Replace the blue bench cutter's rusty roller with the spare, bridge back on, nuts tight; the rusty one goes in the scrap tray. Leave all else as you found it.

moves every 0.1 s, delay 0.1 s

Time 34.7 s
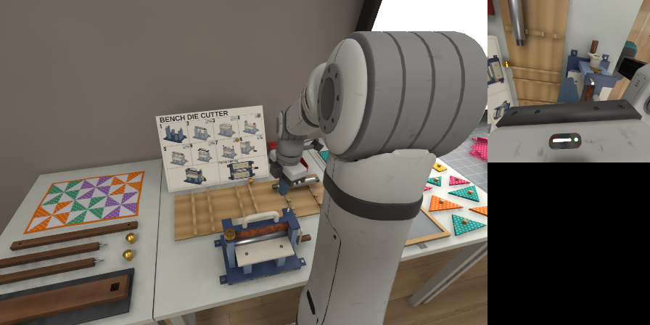C540 R531633372500600500543500410000e530522295

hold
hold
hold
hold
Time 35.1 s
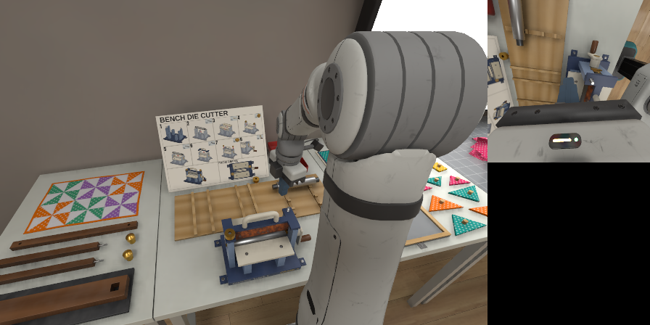C540 R531633372500600500543500410000e530522295

R498502507500506500540
R495505516500513500540
R491510529500524500540
R489514539500535500540
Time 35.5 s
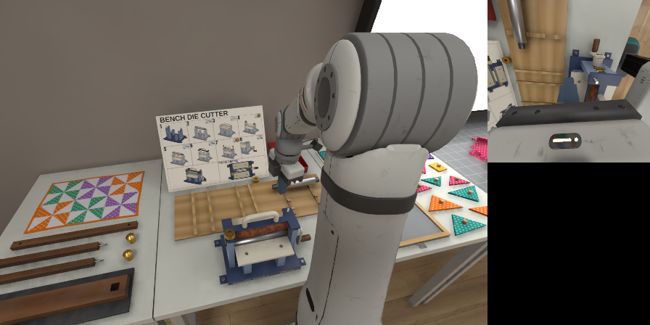C540 R530634375500600500535500406000e530523299

R487517546500542500540
R486518548501545500540
R486519548501547500538
R486519548501547500500
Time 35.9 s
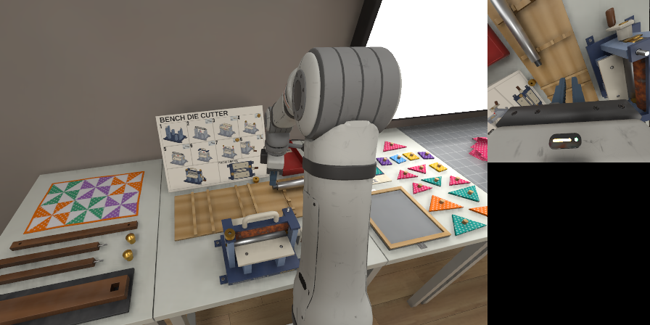C540 R524642395500600500471500404020e527533320

R486521548501547501500
R486522547501547501500
R487523545500544501500
R487525543500539500500
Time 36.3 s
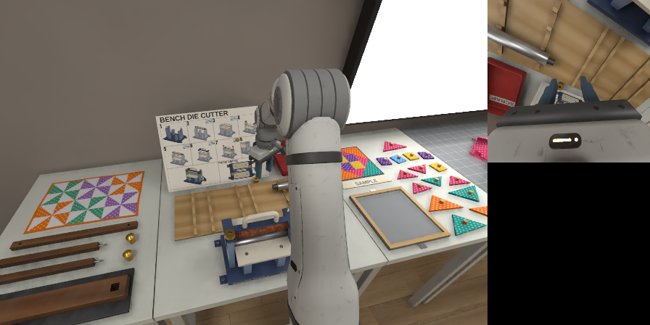C540 R519650413500600500422500437045e525543334

R490526534501529500500
R494525523501518500500
R498520511501509500500
R499515504
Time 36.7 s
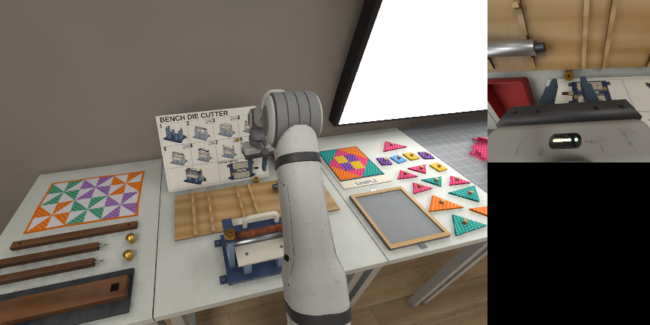C540 R515661428500600500403500478045e522558348

R499507500
R500502499
hold
hold
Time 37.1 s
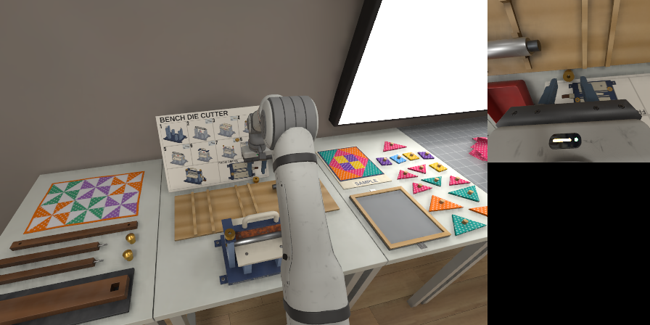C540 R514664428500600500402500479045e522559349

R500506501500500500494
R500513503
R500518503
R500519501
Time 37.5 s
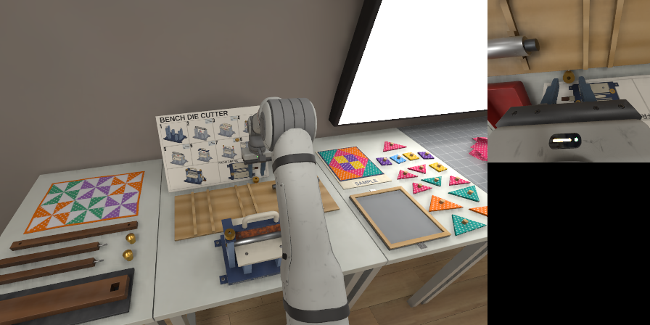C540 R515669429500600500402500479039e522561350

R500517499
R500514499
R500508500
hold
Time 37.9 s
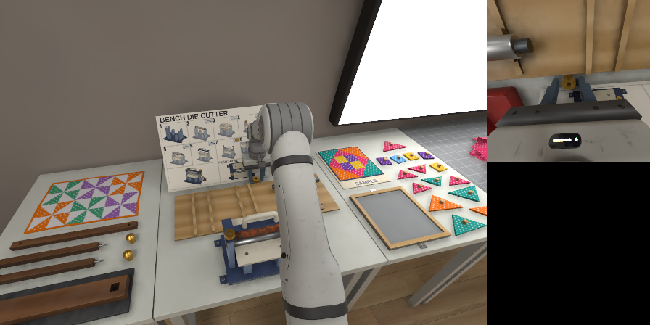C540 R514675429500600500402500479039e521564352

hold
R500499500500500501461
hold
R500499500500500500500
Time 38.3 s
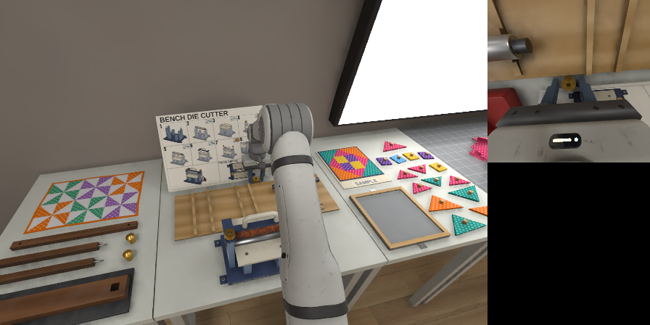C540 R514675429500600500402500479036e522564352

hold
R500500500
hold
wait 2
R500492500
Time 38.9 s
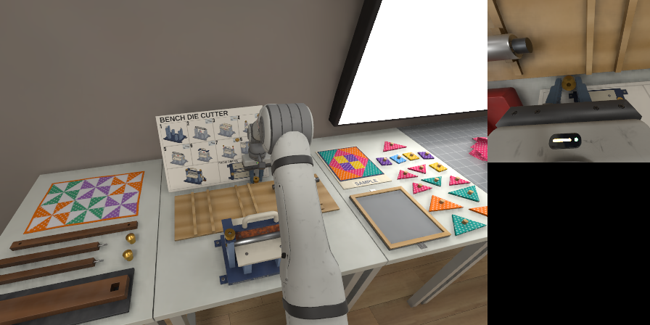C540 R514675429500600500402500479027e522564353

R501483498
R503474490500503500500
R506471480500507500500
R511474463500513500500
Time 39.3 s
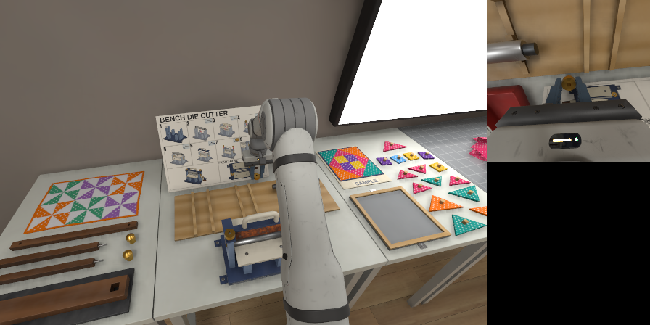C540 R515667427500600500402500482027e522560350

R516481449500518500500
R518488440500522500500
R518495439499523500500
R516505444499522500500
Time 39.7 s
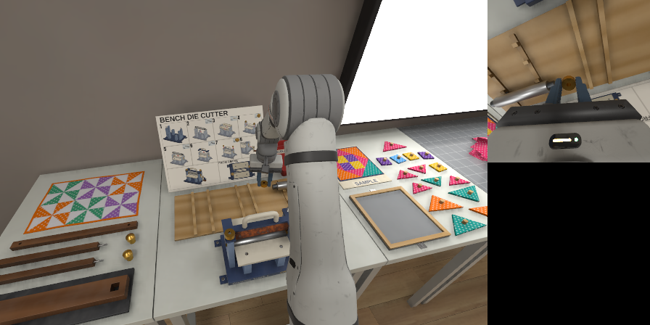C540 R522660402500600501401500513027e526541332

R515513452499518500500
R509520468499512500500
R504524485500506500500
R501523495
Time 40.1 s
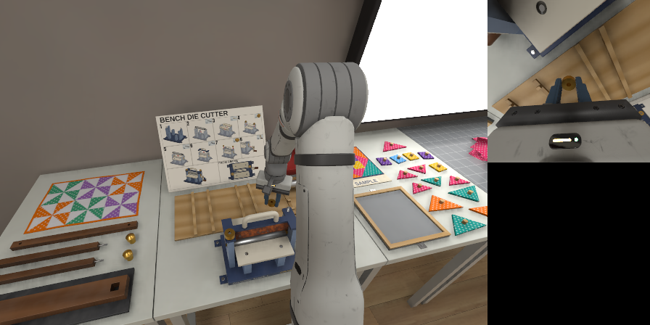C539 R526666388500600500405500531027e528537327

R501517499
R501510500
R500505500
hold
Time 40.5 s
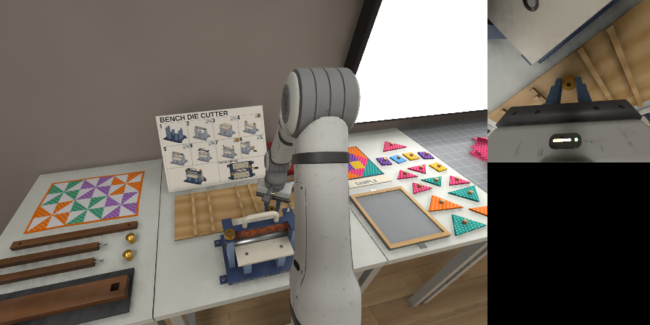C540 R527673387500600500405500531027e528540331

hold
R500500500
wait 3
R500500500500500500510
hold
hold
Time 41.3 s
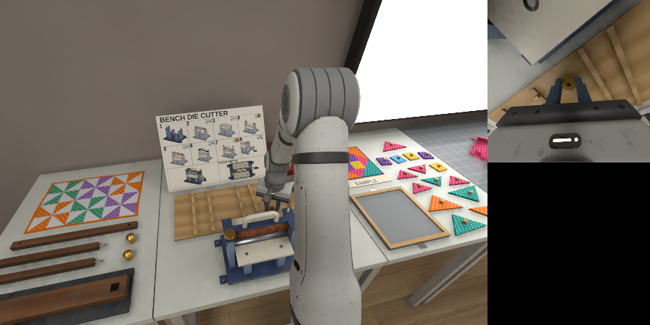C540 R527673387500600500405500531032e528540331

hold
R500497500500502500500
R500491500500507500500
R500481500500515500508
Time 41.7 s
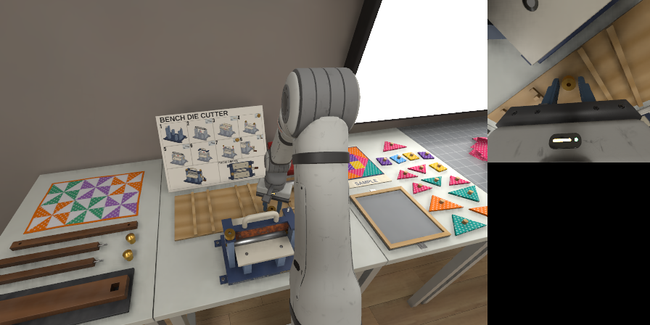C540 R527672387500600500406500533037e528540330

R499469499500525500500
R497458495500533501500
R492447489500537501500
R487443482500539500500
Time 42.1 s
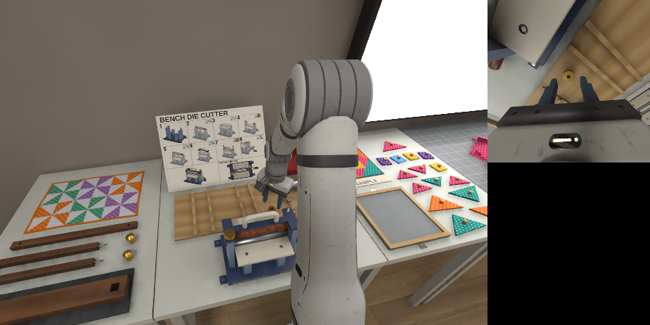C540 R526661387500600500421500561045e528534323

R482444474499540500500
R477450467499540501500
R473456461500540501500
R470462457500540500500
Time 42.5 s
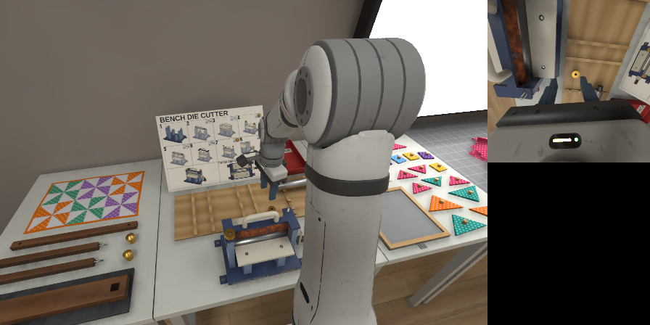C540 R518636375500600500474500596045e526523296

R468467454499540500500
R467471453499540501500
R466474451499540501500
R467479452499538501500
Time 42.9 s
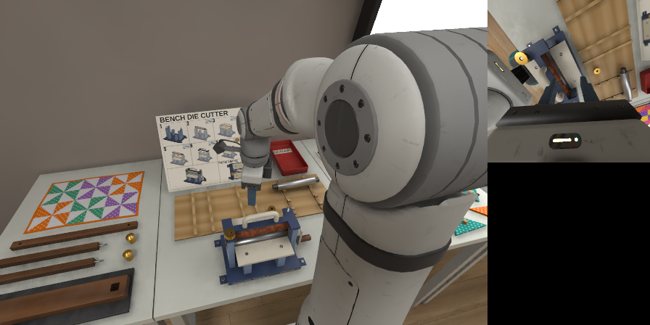C540 R504622356500600501531499595045e528519275

R470487457499534501500
R476498466500528501500
R484511479500517500500
R492518491499508500500
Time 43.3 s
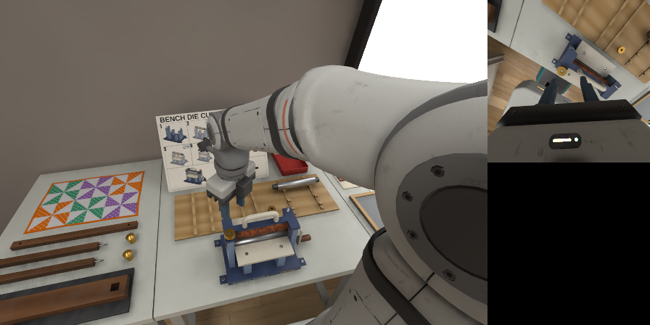C540 R494618341500600501567499574045e532519266

R497519498
R499514500
R500507499
hold
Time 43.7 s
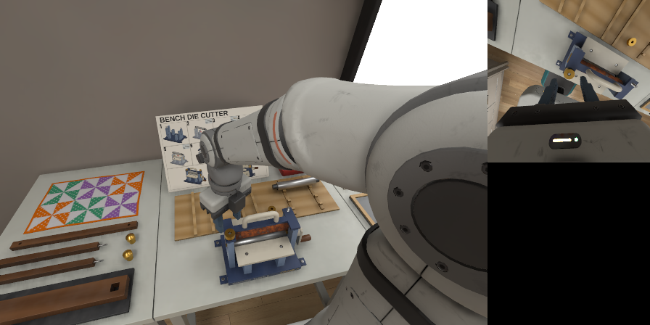C540 R492625338500600500572500569045e530519268

hold
R501508500500500500494
R502516500
R501523501
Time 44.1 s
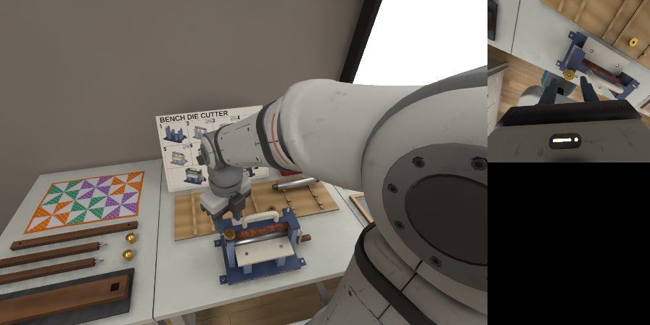C540 R492626338500600500572500569045e530519269

R501524500
R500522500
R500516500
R500509500
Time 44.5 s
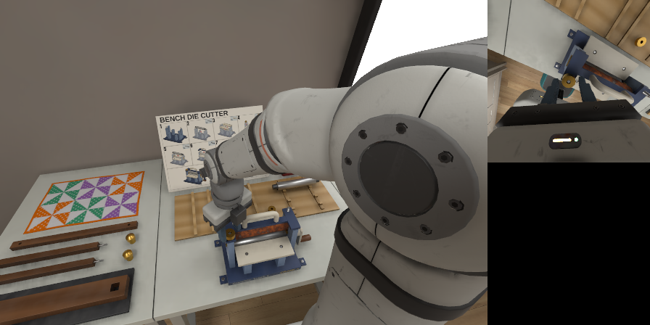C540 R493637338500600500572500569039e526519276

hold
hold
R500499500500500501461
hold
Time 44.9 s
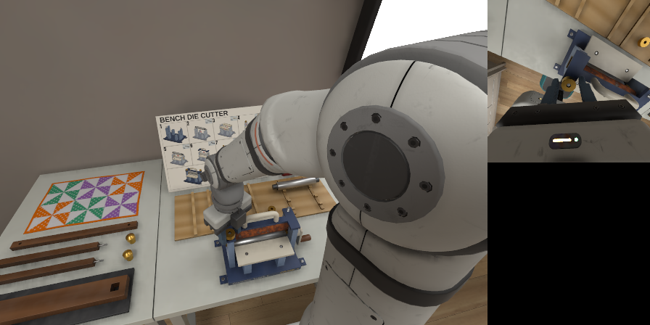C540 R493638338500600500572500570039e526519276

hold
hold
hold
hold
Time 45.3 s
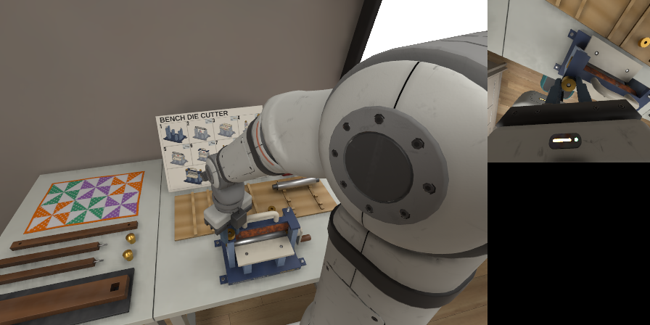C540 R493638338499600500572501569027e526519276

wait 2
R500500500500485500500
R500500500500469500500
R500500500501454499500
R500500500501446499500
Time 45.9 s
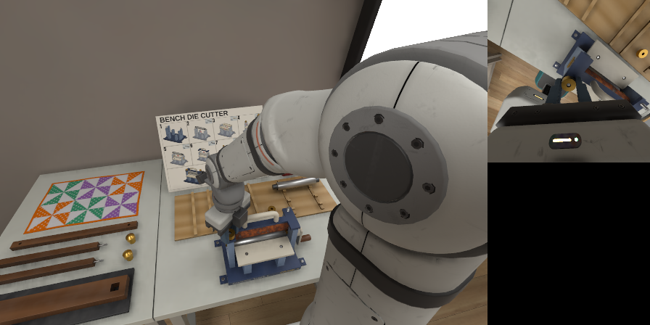C540 R492638338499600500549501587027e526519276

R500500500501441500500
R500500500501440500500
R500500500501440500500
R500500500501440500500
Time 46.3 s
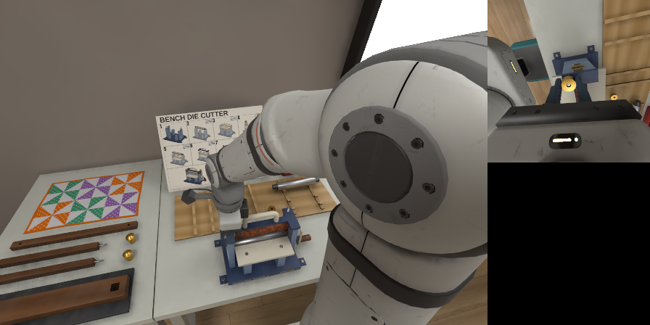C540 R493638338500600500467500595027e526519276

R500500500501440500500
R500500500501440500500
R500500500501440500500
R500500500501439500500
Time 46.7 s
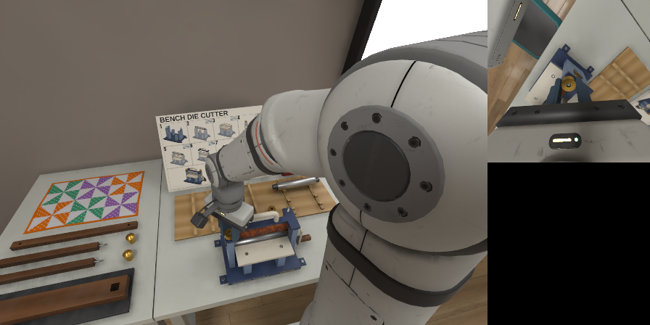C540 R493638338500600499407500536027e526519276

R500500500501439500500
R500500500501440500500
R500500500501440500500
R500500500501440500500
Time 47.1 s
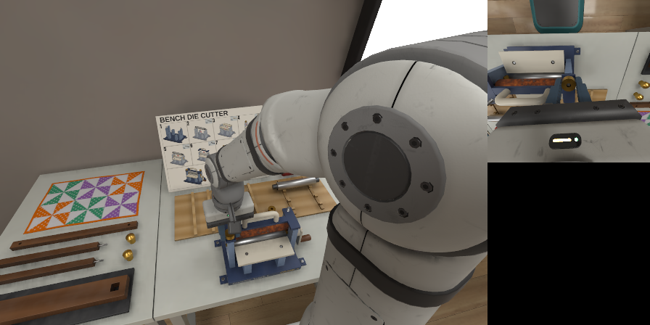C540 R492638338500600500408500462027e526519276

R500500500501440500500
R501500500501440499500
R501500500501440499500
R501500500501440499500
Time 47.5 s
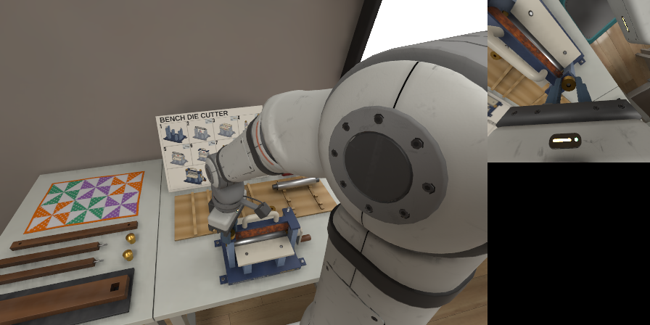C540 R492638338499600500469499405027e526519276

R501500500501440500500
R501500500501439500500
R501500500501439500500
R501500500501440500500
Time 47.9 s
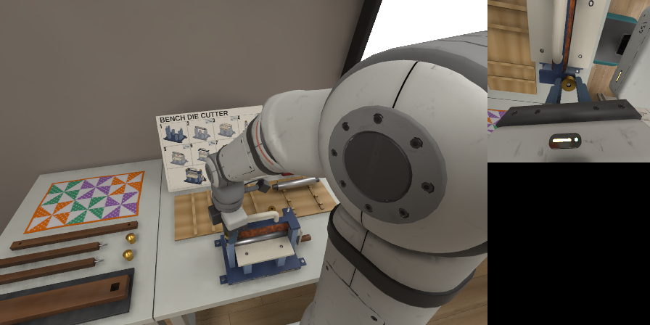C540 R492638338500600499562500421027e526519276

R501500500502440500500
R500500500502441500500
R500500500501449500500
R500500500500463500510
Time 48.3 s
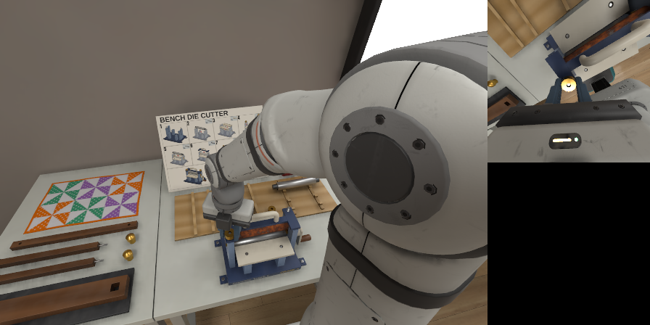C540 R492638338500600500599500485027e526519276

R500500500500492500508
R500500500500522500500
R500500500500545500500
R500500500500557500500
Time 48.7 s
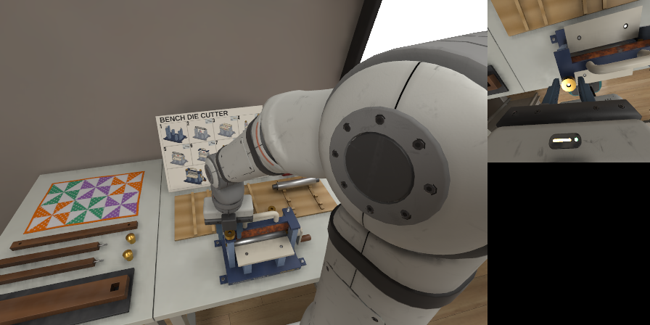C540 R492638338500600500600500501035e526519276

R500500500500561500500
R500500500500562501500
R500500500500562501500
R500499500500562500500
